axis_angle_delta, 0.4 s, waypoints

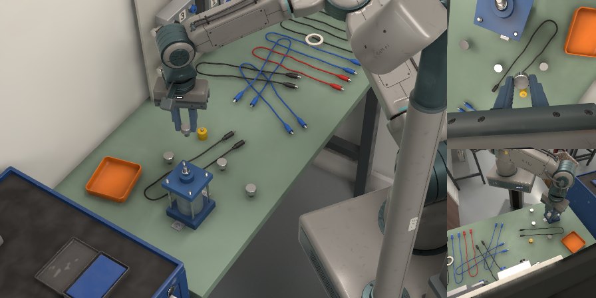R 445 368 166, -1 -1 -100, 48 88 -1, 24. Base. Camera -678 629 1336, 65 -20 -74, -34 -94 -5

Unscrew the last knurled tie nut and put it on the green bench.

position: 6.2 -1.9 -8.0; rotation: 0.00 0.00 -1.00 50.5; gripper: 0.0
base: 0.0 0.0 0.0
